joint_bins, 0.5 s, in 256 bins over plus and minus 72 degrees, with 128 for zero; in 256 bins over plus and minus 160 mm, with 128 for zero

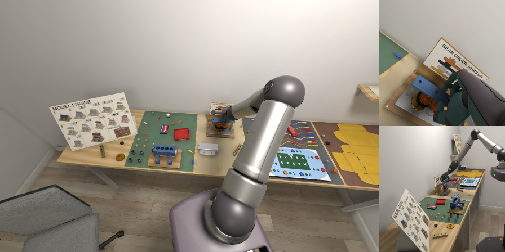R joints 44 56 21 94 48 -9 -67, 591 -250 119, 2 -1 -100, 94 -35 2, 13, tips 17 27 107, 17 66 108, 6 44 64, -10 41 57, -21 40 52. Torso joints 859. Base. Camera 17 133 879, 61 -16 -78, -25 -97 0

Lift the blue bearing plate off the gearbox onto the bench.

161 123 153 156 105 113 131 0 128 128 128 128 128 128 128 129 127 128 130 127 128 129 127 128 128 128 128
